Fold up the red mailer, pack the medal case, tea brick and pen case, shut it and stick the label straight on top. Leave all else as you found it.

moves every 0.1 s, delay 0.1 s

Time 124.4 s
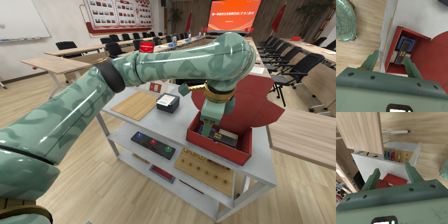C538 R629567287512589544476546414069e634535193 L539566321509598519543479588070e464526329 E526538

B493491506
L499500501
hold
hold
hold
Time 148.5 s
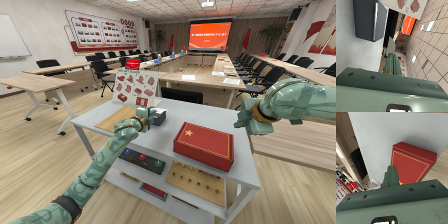C532 R574571347498581559503559419000e616521255 L490576376537518591506402517000e429608284 E519532

R499499514 L545493456500502500500
L548494457
L549495461500502500500
L551498465
L552499468500502500500
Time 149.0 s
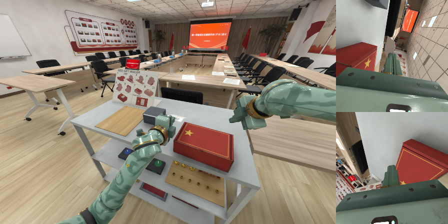C531 R573571351495579561506561421000e616523257 L513574357539518590507402516000e446613278 E519532

L553500470
L551500473
L546501476501501500500
L540501479501502500500
L533501482
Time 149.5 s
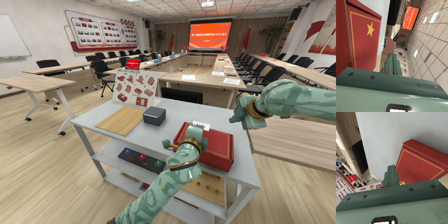C531 R573571351495579561506562421000e616523257 L540574342541517590507401515000e468612270 E519532

L526500486
L515500492
hold
L500500499
hold
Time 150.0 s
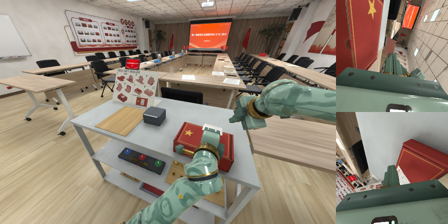C531 R573571351495579561506562421000e616523257 L548574339541517589507401515000e473611268 E519532

hold
hold
hold
R499499500
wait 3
E492501
E469505
E441510
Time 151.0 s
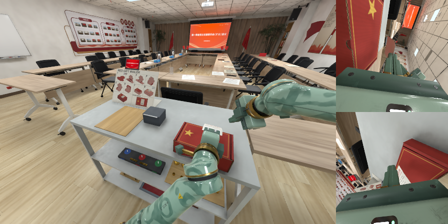C532 R571571352494579561507562422000e616523258 L546574339540517590507401515000e473611268 E518532

E424512
E429511
E453507
hold
hold
